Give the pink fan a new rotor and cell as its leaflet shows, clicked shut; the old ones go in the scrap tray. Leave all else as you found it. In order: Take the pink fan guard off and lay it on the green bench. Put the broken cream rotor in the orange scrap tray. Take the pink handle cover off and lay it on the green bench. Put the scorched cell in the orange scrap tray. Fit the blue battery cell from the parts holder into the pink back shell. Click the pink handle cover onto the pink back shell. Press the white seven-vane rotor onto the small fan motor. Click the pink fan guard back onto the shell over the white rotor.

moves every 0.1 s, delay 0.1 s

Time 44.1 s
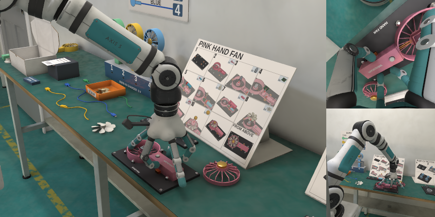C524 R501630457500600500580500560046t500469632i613463629m519525632r482525633l387463629e413516449

hold
Rm499499500r501499500
Rt500503500m497496500r503496500
Rt500507500m495493500r505493500
Rt500510500m494492500
Rt500501500m499499500r500500499
Rt500507494i497501503m497495495r504494495l502501502
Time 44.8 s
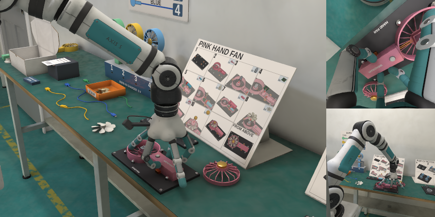C524 R501630457500600500580500560037t500473634i613463629m515522633r485522634l387463629e413516449

Rt500515488i495502505m493489490r508488490l504502504
Rt500520485i494502505m490484487r511483487l507503506
Ri494502505l507502506
R499498500i494502505l506502505
R499496500i494502505l506502505
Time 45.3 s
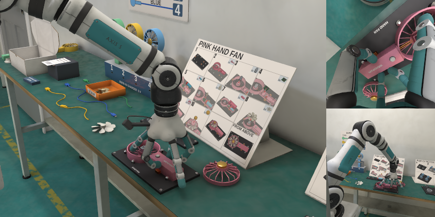C524 R501630457500600499580500560036t500474632i607466634m514522632r486522632l393466635e413516449

R499490500i494502504m492483488r508483488l506502505
R500483499i494502504
R504480493t500520485i494502504m494483488r506482488
R509482485i493502504r504482488
R517488474
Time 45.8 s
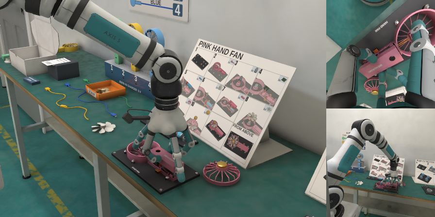C524 R501624456500600499580500560033t500474633i599468640m511521632r489521632l400468640e411515448

R523494465m496483489r503482489
R528498458i497501502
R530500456t500521484i497501501m497482489
R529504456
R528509458t500521483m498482489r502482489
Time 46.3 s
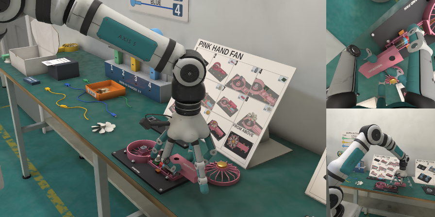C524 R515621437500600500580500560033t500474633i592470644m511521632r489521632l400468640e420521442

R526517461i499500501r501482489
R522522466
R516522475
R510518485i499500500m499482489r500481490
R504512493
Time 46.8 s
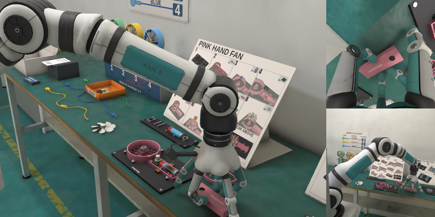C524 R528631418499600500580500560033t500474633i590471645m511521632r489521632l400468640e433535433

R500506498m500482490r499481490
hold
hold
Rt500511492m499491495r501491495
Rt500501500m500499500r500499500
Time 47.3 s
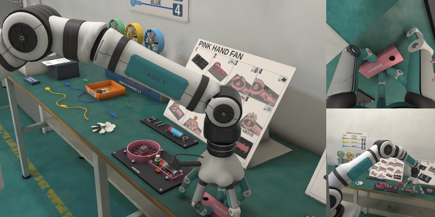C524 R529634416500600500580500560033t500474633i590471645m511521632r489521632l400468640e434537432

Rt500499500m500501500r500501500
Rm501501500r499501500
Rt500499500m501501500
Rt500499500m501501500r499501500
Rt500495500m503503500r497503500
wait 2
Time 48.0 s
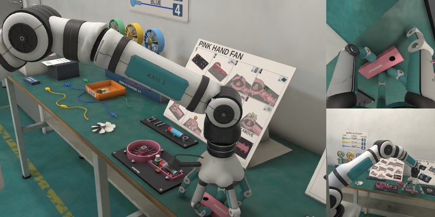C524 R529634416500600500580500560040t500470633i590471645m513524632r487524632l400468640e434537432

Rt500499500
R498497501t500503499i523493484m501495500r499495500l487496489
R497493503t500507499
R493486509500501500500t500510500i519494486m499495501r500495501l489496490
R487479519t500506500m498496501r502496501
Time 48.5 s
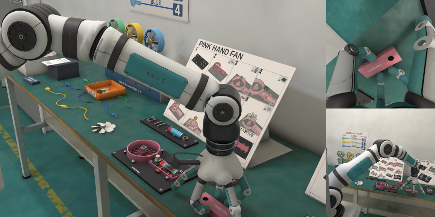C524 R528633417500600500580500560037t500472633i608465633m515521632r485521632l390465632e434536433

R479478529501502501500t500500499m500500501r500500501l498499498
R472481538502503501500t500503497i500500501m497496497r503496497l501500501
R468488544502503501500t500501500i501500500m499499500r501499500l499500500
R467494546502503502500t500502499i499500501m498498498r502498498l501500501
R468499544502502502500t500505497i496501503m497495497r504495497l505502504
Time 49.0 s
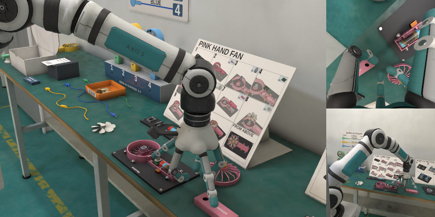C524 R515624436499600502583500556028t500477632i613464629m513518632r487518632l387463629e423524440

R470501541502502502500t500509495i494502505m494492495r506492495l506502505
R475502533502502501500t500506497i494502505m496494497r504494497l506502505
R484502521t500496504i504499497m503504503r497504503l496499496
R492502510
R497501503501500501500l494498495
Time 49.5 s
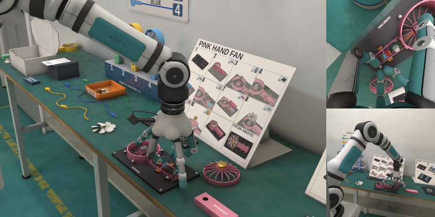C524 R503626453497600504584500554019t500482630i610465632m510514630r490514630l391465632e414517446

Rl498499499
Rl499500500
hold
R499501499
R500505499500500499500
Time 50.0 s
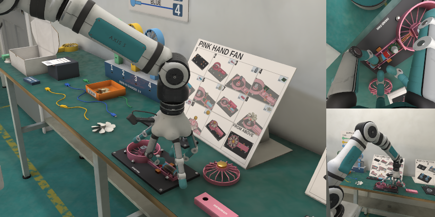C524 R503626453496600505584501554028t500478633i613464629m513518632r487518632l387464629e414517446

R500510499
R499514500
R499513500
R499509500
hold
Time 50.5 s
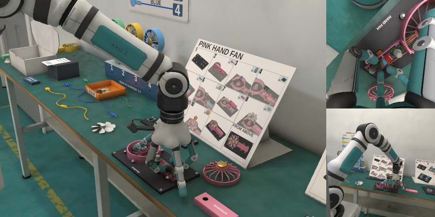C524 R503632453497600505584500554028t500478633i613464629m513518632r487518632l387464629e416518446

R499501499
R499501500501500500500t500502500m499499500r500500501
Rt500505500m497496500r502497501
Rt500509500m495493500r504494501
Rt500505500m494492500r506493501
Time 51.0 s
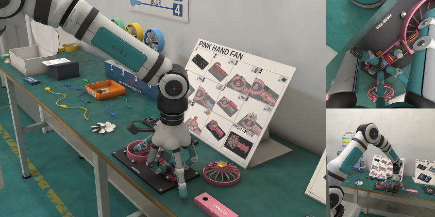C524 R503633453497600506584499554023t500481633i613464629m512516632r488516631l387464629e417519446

R498500499m497496500r500500501
Rm500500499
Rt500505496i499500501m499498497r501499498l501500501
Rt500507495i496501504m498495496r502496498l504501503
Rt500508494i493502506m497494495r503494497l507502506
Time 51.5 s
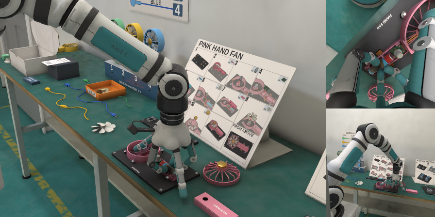C524 R503632453497600506584499554017t500484633i613464629m508513633r490514632l388464630e417519446

R499497500t500508495i493502506m497493495
R499492500i494502505l506502505
R498484500500500498500i494502505l506502505
R498478499500500494500i494502505m498493495l506502505
R498475499499500490500t500508494i495502504m499493495l506502504
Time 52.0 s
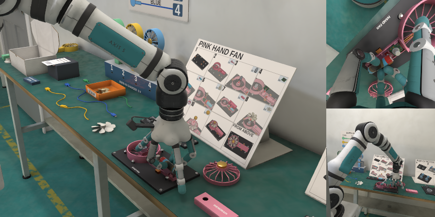C524 R503628453499600506584498554016t500484634i604466637m508513633r491514632l397467637e415517446

R498474500499501486500i497501502r501495497l503501502
R497475500500501483500
R497475500500500482500l503501502
R497476500500500482500
R497476500499501482500
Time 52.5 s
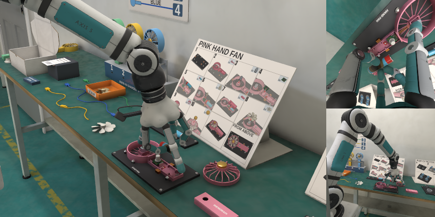C524 R503615453527596505581474553016t500484634i597469642m508513632r491514632l402468641e398508446

R498476500499501482500m500492496
R498476500500500482500
R498477499500500483500
R497479499500501484500
R498485500500501488500
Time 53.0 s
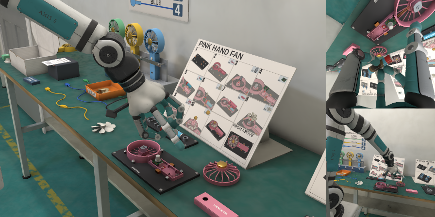C524 R503603453557582504569450553016t500484634i597469642m508513633r491514632l404469642e380502445

R499491500500500492500
R500496499
hold
Rm501491495r500494497
hold
